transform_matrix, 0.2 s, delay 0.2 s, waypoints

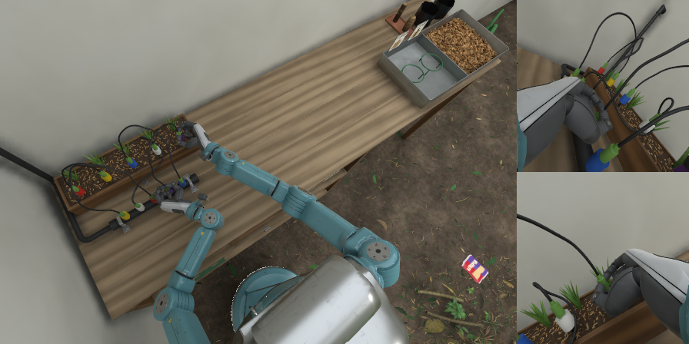R 785 -6 127, 60 75 -27, 80 -58 16, 1, tips 21 36 105, 18 58 108, 7 46 62. L 657 120 90, 97 -15 -17, -15 -99 1, 0, tips 18 -39 104, 20 -50 106, 6 -45 62. Base. Camera 241 79 1047, 26 -26 -93, -56 -82 7
right matrix: 0.039 0.798 0.602 0.785 0.309 -0.582 0.752 -0.006 0.950 0.156 -0.269 0.127; gripper: 0.001; thumb: 0.021 0.036 0.105; index: 0.018 0.058 0.108; middle: 0.007 0.046 0.062
left matrix: 0.170 -0.147 0.974 0.657 -0.012 -0.989 -0.147 0.120 0.985 0.013 -0.170 0.090; gripper: 0.000; thumb: 0.018 -0.039 0.104; index: 0.020 -0.050 0.106; middle: 0.006 -0.045 0.062
base: 0.000 0.000 0.000

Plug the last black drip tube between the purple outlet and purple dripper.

right matrix: 0.038 0.796 0.604 0.786 0.315 -0.583 0.749 -0.006 0.948 0.162 -0.273 0.127; gripper: 0.000; thumb: 0.022 0.050 0.097; index: 0.022 0.043 0.099; middle: 0.007 0.046 0.061
left matrix: 0.175 -0.145 0.974 0.659 -0.009 -0.989 -0.146 0.121 0.985 0.017 -0.175 0.086; gripper: 0.008; thumb: 0.018 -0.029 0.108; index: 0.018 -0.066 0.108; middle: 0.006 -0.044 0.070
base: 0.000 -0.001 0.000
